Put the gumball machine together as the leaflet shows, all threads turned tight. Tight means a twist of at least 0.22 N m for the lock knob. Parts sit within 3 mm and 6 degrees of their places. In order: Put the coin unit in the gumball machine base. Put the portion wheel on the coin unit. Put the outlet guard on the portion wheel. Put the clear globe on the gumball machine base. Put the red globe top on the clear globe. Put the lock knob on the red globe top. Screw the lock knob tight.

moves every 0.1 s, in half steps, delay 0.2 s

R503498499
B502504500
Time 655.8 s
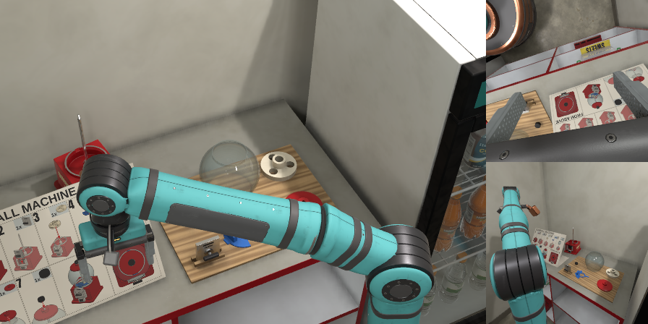C547 R444805465500600500406500466110

B508515500
B515530500
B521542501
B525549501
B525549501
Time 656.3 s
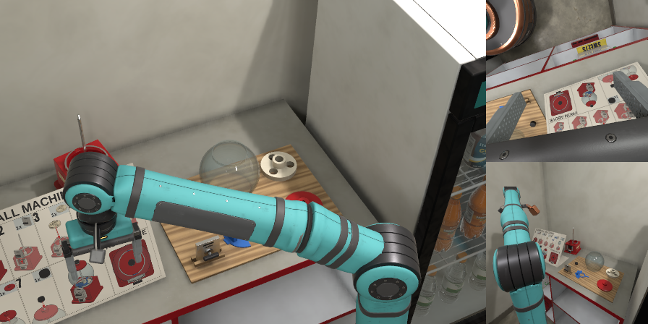C547 R432805466500600500406500466110

B522543500
B516531500
B509517500
hold
hold
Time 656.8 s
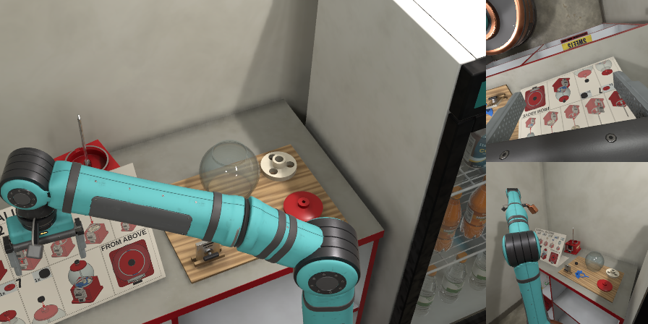C547 R410805469500600500406500465110

hold
hold
hold
hold
hold
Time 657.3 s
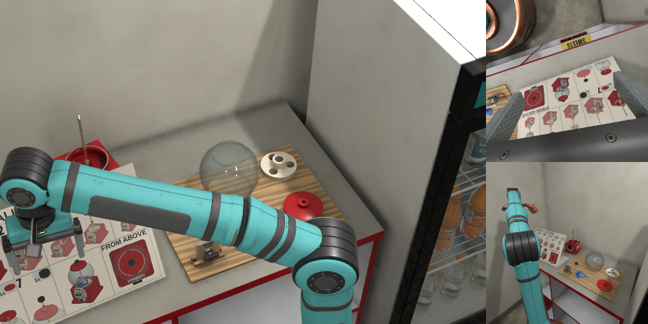C547 R410805469500600500406500465110

E501503
R503498499 E506519
E515548
E526582
E535614
E542635
E545644
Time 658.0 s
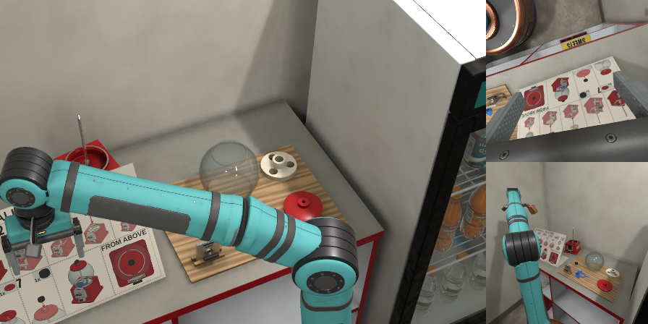C547 R410805469500600500406500465110

E543637
E536617
E526585
hold
hold
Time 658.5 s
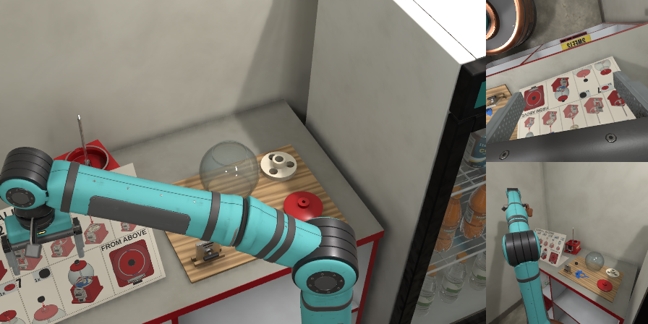C547 R410805469500600500406500465110

hold
hold
hold
hold
hold
R511504506500504500500
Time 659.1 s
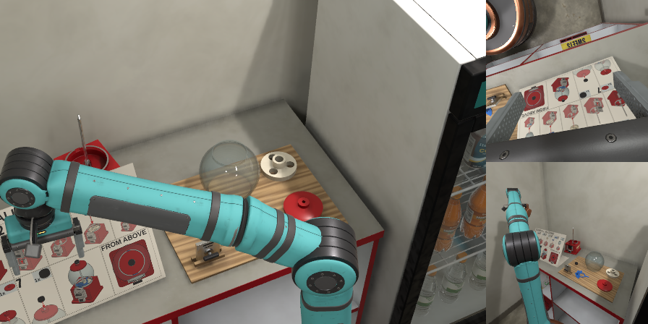C547 R410805469500600500406500465110

R522512516500510500500
R541526534500522500500
R558540552500532500500
R578556571500544500500
R591566586502552501500
R600574593502558500500
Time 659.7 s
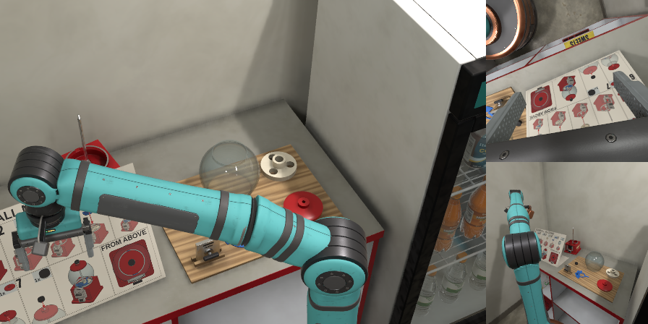C547 R417810475500600500402500478110

R602576596502560500460
R603576597500560500460
R604576596502560500460
R603576598502558500460
R603576597502558500464
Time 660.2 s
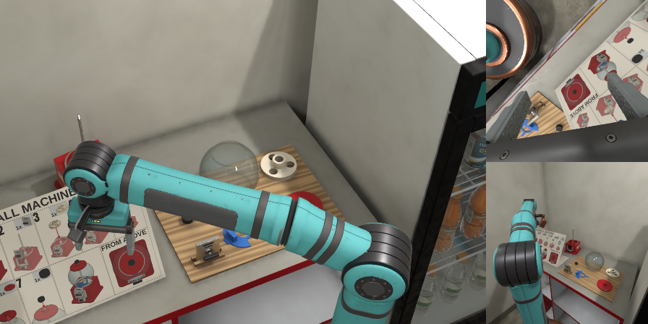C547 R437826494500600499402500519074

R603576597502558499500
R603578595502560499500
R603578597502560499500
R602580596502560499500
R603578597502558499500
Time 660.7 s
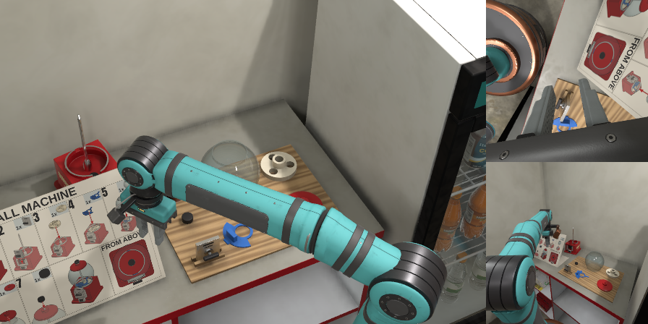C547 R457843514500600499418500558030

R599578596503558497500
R590576585503552497500
R576572572501544498500
R552560549503530499500
R531544530503518499500
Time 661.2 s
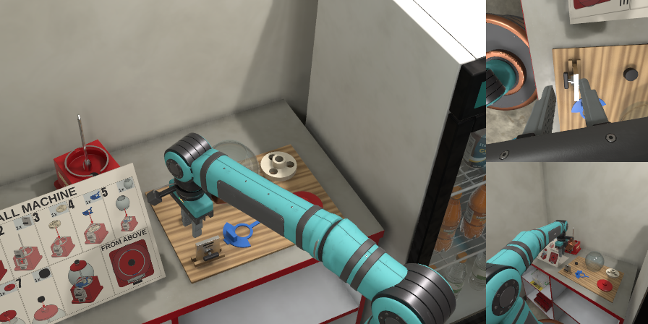C547 R477859534500600499448501585030

R514526512
hold
hold
hold
hold
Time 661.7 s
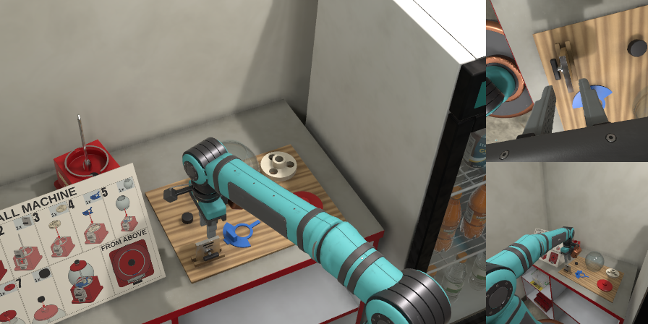C547 R483867539500600500457500590030

hold
hold
R501496498
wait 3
R501508498
R501522498
R501542498
